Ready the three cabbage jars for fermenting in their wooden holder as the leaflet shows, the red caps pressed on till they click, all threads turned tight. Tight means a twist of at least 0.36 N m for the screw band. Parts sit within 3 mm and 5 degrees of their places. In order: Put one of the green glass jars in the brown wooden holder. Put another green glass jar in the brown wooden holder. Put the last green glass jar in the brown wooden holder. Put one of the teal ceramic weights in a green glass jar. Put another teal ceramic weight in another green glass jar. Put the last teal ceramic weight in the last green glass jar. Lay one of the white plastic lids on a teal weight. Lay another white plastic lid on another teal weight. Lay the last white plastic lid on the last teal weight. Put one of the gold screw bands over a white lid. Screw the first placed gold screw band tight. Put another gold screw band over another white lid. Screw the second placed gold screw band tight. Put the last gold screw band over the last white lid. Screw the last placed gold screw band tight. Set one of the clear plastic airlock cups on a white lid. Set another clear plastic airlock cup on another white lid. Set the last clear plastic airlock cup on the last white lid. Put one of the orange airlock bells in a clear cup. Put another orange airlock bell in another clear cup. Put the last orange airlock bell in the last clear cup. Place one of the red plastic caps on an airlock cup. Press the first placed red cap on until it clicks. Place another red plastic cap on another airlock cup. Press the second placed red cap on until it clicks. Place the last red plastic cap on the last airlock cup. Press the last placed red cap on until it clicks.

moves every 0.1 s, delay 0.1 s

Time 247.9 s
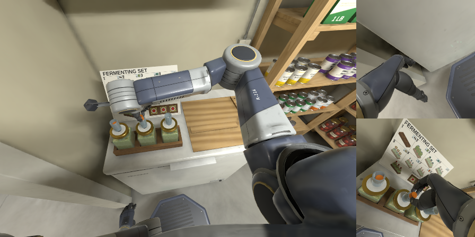C552 R460603331500600500485500599013t515533624i523562626m506560625r490543556l478541551e539547328 L433742249500600500524500403096t515512623i521394624m504394625r487393622l472396602e476629235 E486552

Rt501507498i500494498m500498499
hold
R501499499
Rt501505499i499496499
Rt500502500i499499500m500499500
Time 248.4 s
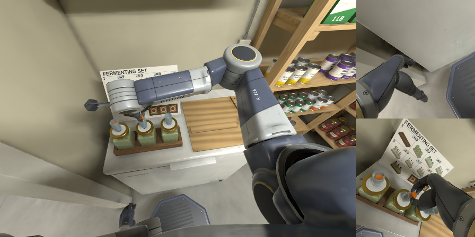C552 R460603331500600500485500599013t514533624i524561625m507561625r490543556l478542551e539547328 L433742249500600500524500403096t515512623i521394624m504394625r487393622l472396602e476629235 E486552

Rt500499500i500501500m500501500
Rt500498500i500502500m500503500
Rt500497500i500503500m500504500
Rt500496500i500504500m500505500
Rt500496500i500506500m500505500r500498504l500499501
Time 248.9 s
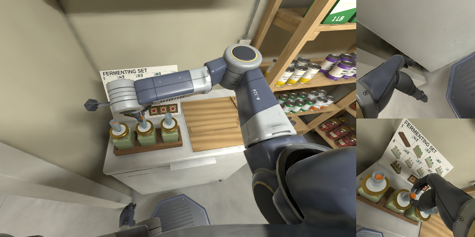C552 R460603331500600500485500599020t514529624i524564626m507564625r490543556l478542551e539547328 L433742249500600500524500403096t515512623i521394624m504394625r487393622l472396602e476629235 E486552

Rt501497500r500499503l500498505
Rt501498500i500502500r500498507l500499504
Rr500500504
R501499499t500496500i500502500m500503500r500500504l501500502
R506493500r500500502
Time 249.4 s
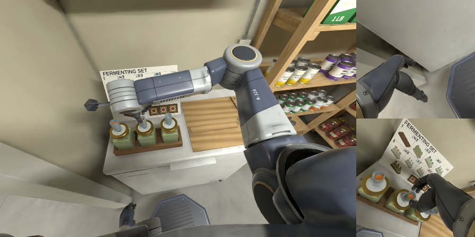C552 R460603331500600500485500599028t515525624i524569626m507568625r490541563l478540556e539547328 L433742249500600500524500403096t515512623i521394624m504394625r487393622l472396602e476629235 E486552

R514487502500502500500r500500502l500500502
R530489507500504500500t500499500l500500502e526491499
R544494511500506500500r500499501e541494499
R552498512500507500500r500499501e548498497
R554500512500507500500l500500501e550499493
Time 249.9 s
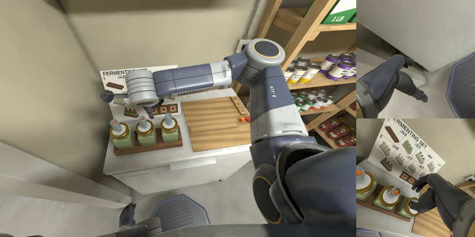C552 R475599335500600500492500600034t515522624i524571626m507571625r490540565l478540558e551544327 L433742249500600500524500403096t515512623i521394624m504394625r487393622l472396602e476629235 E486552

R553503512500507500500e550501489
R552505512500508500500l501499501e549503486
R551508512500508500500e547506483
R551510512500507499500e547505479
R551514512500507499500e544506476
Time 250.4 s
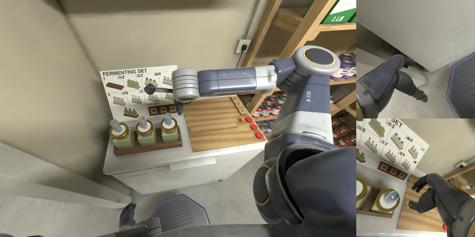C552 R504602342500600500506500600034t515522624i524571626m507571625r490540566l479539560e578545321 L433742249500600500524500403096t515512623i521394624m504394625r487393622l472396602e476629235 E486552

R549516511500507500500
R548519511500507500500
R548521511500508499500e534510472
R547522511500508499500e529510472
R547521511500507500500e526510470
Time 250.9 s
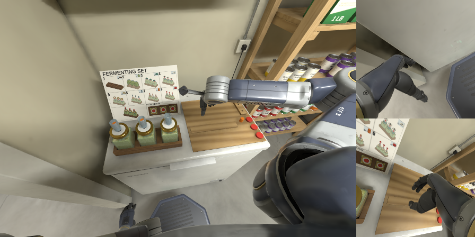C552 R531612349500600500520500598034t515522624i524571626m507571625r490540566l479539560e600551306 L433742249500600500524500403096t515512623i521394624m504394625r487393622l472396602e476629235 E486552

R547521511500507500500e525510469
R547521511501507500500e520510471
R547521511501507500500e516511473
R547522511500508500500e514511475
R548522511500508499500e511508479
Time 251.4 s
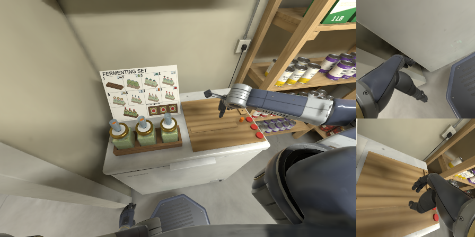C552 R558625356500600500533500594034t515522624i524571626m507571625r490540566l479539560e613556289 L433742249500600500524500403096t515512623i521394624m504394625r487393622l472396602e476628235 E486552

R547521511501507499500e510510480
R547521511501507500500e507510482
R546521510500507500500e505511486
R546520510500507499500e504509489
R543520510501507499500e502510493
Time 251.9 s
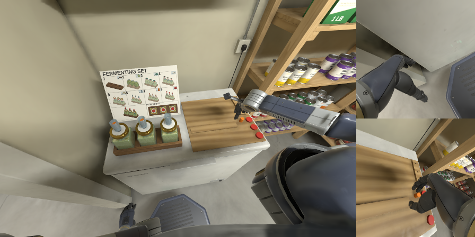C552 R584637363500600500546500589034t515522624i524571626m507571625r490540566l479539560e617562279 L433742249500600500524500403096t515512623i521394624m504394625r487393622l472396602e475629235 E486552

R533514508501505500500
R522509504500504500500
R510504501
R502500500
hold
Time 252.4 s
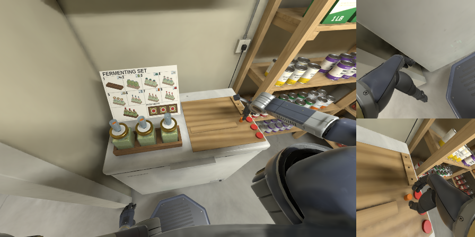C552 R598644366500600500552500585034t515522624i524571626m507571625r490540566l479539560e618566277 L433742249500600500524500403096t515512623i521394624m504394625r487393622l472396602e475629235 E486552

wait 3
R498499498
hold
R498498499
hold
R499499499
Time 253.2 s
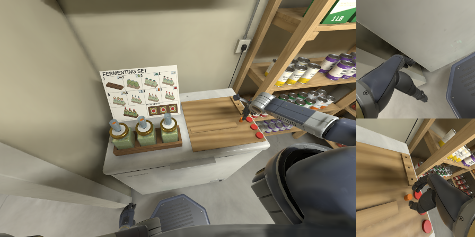C552 R597643366500600500552500585034t515522624i524571626m507571625r490540566l479539560e618566277 L433742249500600500524500403096t515512623i521394624m504394625r487393622l472396602e475629235 E486552

hold
R500503499
R500510499
R499514498
R499514499501499500500e499507501
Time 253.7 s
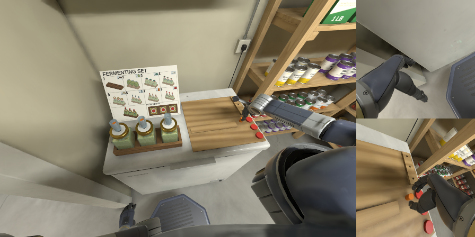C552 R597647366500600500552500585034t515522624i524571626m507571625r490540566l479539560e618567277 L433742249500600500524500403096t515512623i521394624m504394625r487393622l472396602e475629235 E486552

R499510499
R500504498
hold
hold
R499499499t500508500i500490499m500492500
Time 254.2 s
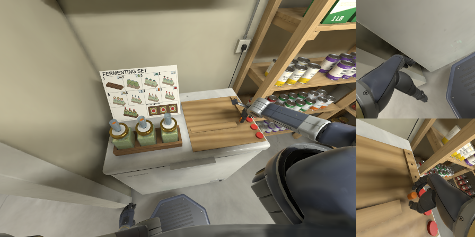C552 R597650366500600500552499586034t515522624i524571626m507571625r490540566l479539560e617570277 L433742249500600500524500403096t515512623i521394624m504394625r487393622l472396602e476629235 E486552

Rt500512500i500488499m500488500
Ri499494500
Rt500504500i499496500
Rt501500499i499498499m499500499
Rt501505498i499496499m499498499r500500498l500501498
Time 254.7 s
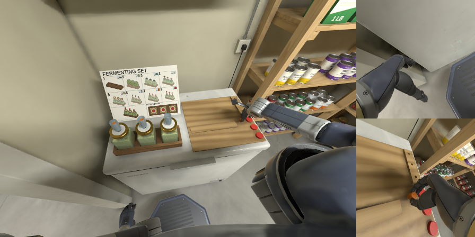C552 R597650366500600500552499586015t515531625i524562626m507561625r490540566l479539560e617570277 L433742249500600500524500403096t515512623i521394624m504394625r487393622l472396602e476629235 E486552

Rt501509497i499496498m500497498r500500497l500500497
Rr500500497
R497494499i500495499m500496499r500500497l501500497
R494486498500499500500r500500497
R484479495500497500500r500500497l501501498
